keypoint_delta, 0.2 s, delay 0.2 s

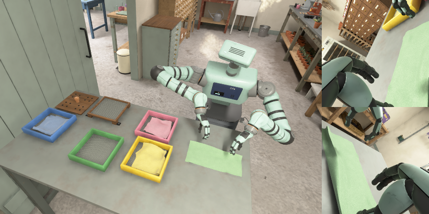R 267 769 714, -7 96 -26, 26 -23 -94, 52, tips 13 7 105, 18 71 105, 3 72 105. L 421 768 609, -10 96 -24, 78 23 58, 52, tips 13 -7 105, 18 -71 105, 3 -71 105. Base. Camera 858, 3 63 77, 100 -4 0

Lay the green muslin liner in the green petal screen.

R515494480487497511519511523t500500500i500500500m500500500 L473494474520499504493511529t500500500i500500500m500500500 B500500500
